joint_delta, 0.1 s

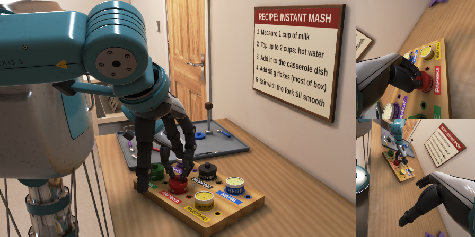R joints 71 94 -66 98 123 -71 -61, 375 -451 302, 0 0 -100, 50 87 0, 96, tips 15 -12 123, 21 106 124, 4 106 125. L joints 57 12 -94 103 15 -82 82, 390 -46 78, 1 0 -100, -97 25 -1, 8, tips 14 -36 123, 24 -60 125, 6 -59 125. Torso joints 384. Base. Camera 394 -923 530, 1 95 -31, 100 -2 -5

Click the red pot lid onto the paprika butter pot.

R501501501501500499501500t500500500i500500500m500500500 L511500493509508494509492t504477490i498511496m500511495
